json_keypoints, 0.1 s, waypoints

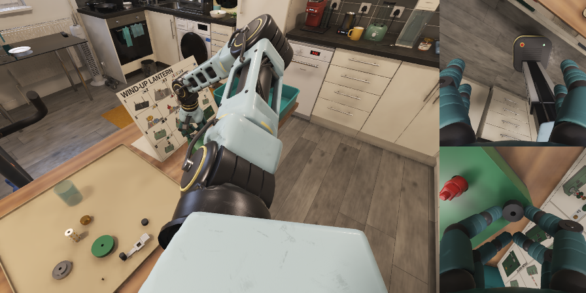R 235 -690 100, 0 -15 -99, 100 -1 0, 24, tips 19 -19 130, 19 20 131, -19 7 127, -19 -9 127. L 329 226 344, 0 0 -100, 0 -100 0, 112, tips 19 66 131, 19 -66 131, -19 -66 131, -19 66 131. Base. Head -83 44. Camera 62 -83 624, 9 -71 -69, -99 -12 0
{"right": {"points": [235.4, -671.7, 218.9, 213.7, -689.4, 100.2, 257.2, -689.8, 100.2], "thumb": [18.7, -19.5, 130.4], "index": [18.6, 20.2, 131.1], "middle": [-18.6, 6.9, 127.0], "ring": [-18.6, -8.8, 127.5]}, "left": {"points": [329.0, 226.2, 464.3, 328.9, 160.4, 344.3, 328.8, 292.1, 344.3], "thumb": [18.6, 66.1, 131.0], "index": [18.6, -66.1, 131.0], "middle": [-18.6, -66.1, 131.0], "ring": [-18.6, 66.1, 131.0]}, "base": [0.0, 0.0, 0.000], "head": [-1.450, 0.767]}

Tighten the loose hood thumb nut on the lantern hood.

{"right": {"points": [230.0, -669.0, 218.2, 232.2, -700.4, 99.5, 258.3, -654.5, 99.6], "thumb": [18.7, -25.0, 130.9], "index": [18.6, 24.7, 131.1], "middle": [-18.6, 22.2, 130.7], "ring": [-18.6, -22.8, 130.9]}, "left": {"points": [328.7, 226.0, 464.4, 328.8, 160.1, 344.4, 328.7, 291.8, 344.4]}, "head": [-1.448, 0.766]}
